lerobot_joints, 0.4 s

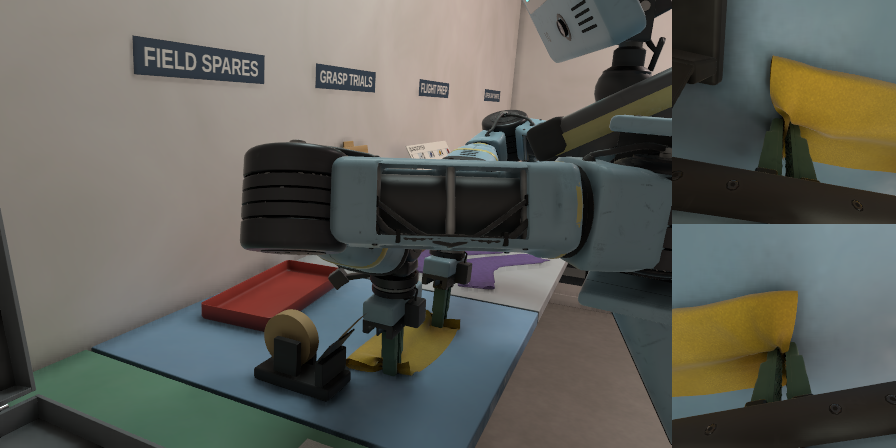R joints 128 32 -116 125 -98 63 -87, 381 -106 813, 1 8 -100, 0 -100 -8, 7. L joints 122 36 -110 126 81 -69 91, 380 111 813, 0 -9 -100, 1 -100 9, 6. Torso joints 376. Base. Camera 77 844 1199, 48 -85 -21, -87 -49 4
{"right_j1.pos": 127.8, "right_j2.pos": 32.5, "right_j3.pos": -116.5, "right_j4.pos": 125.4, "right_j5.pos": -97.6, "right_j6.pos": 63.3, "right_j7.pos": -87.3, "right_grip.pos": 6, "left_j1.pos": 121.5, "left_j2.pos": 35.9, "left_j3.pos": -109.6, "left_j4.pos": 125.8, "left_j5.pos": 80.6, "left_j6.pos": -69.0, "left_j7.pos": 91.2, "left_grip.pos": 5, "t1.pos": 376.4, "forward.pos": 0.0, "left.pos": 0.0, "turn_left.pos": 0.0}

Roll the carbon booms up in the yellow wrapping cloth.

{"right_j1.pos": 128.7, "right_j2.pos": 30.4, "right_j3.pos": -116.0, "right_j4.pos": 124.9, "right_j5.pos": -96.1, "right_j6.pos": 65.2, "right_j7.pos": -86.3, "right_grip.pos": 6, "left_j1.pos": 122.2, "left_j2.pos": 34.2, "left_j3.pos": -109.1, "left_j4.pos": 125.1, "left_j5.pos": 82.3, "left_j6.pos": -70.8, "left_j7.pos": 91.8, "left_grip.pos": 6, "t1.pos": 375.8, "forward.pos": 0.1, "left.pos": 0.0, "turn_left.pos": 0.0}
